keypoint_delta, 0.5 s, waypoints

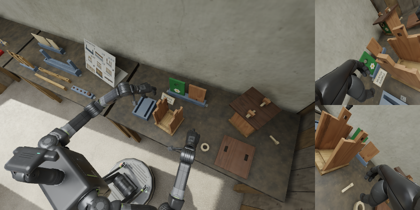R 77 1069 293, 15 97 17, 23 -20 95, 42, tips 15 18 125, 24 75 126, 6 76 125, -10 40 66, -21 39 60. L -181 995 588, 11 98 14, -91 16 -38, 42, tips 15 -19 124, 24 -75 125, 6 -75 125, -10 -40 66, -21 -39 59. Base. Camera 1251, -12 89 45, 99 13 0

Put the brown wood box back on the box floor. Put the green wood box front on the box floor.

R508498501496502494500501502t500500500i500500500m500499500r500500501l501500500 L500499499504500503495502500t500500500i500500500m500500500r500500500l500500500 B500500500
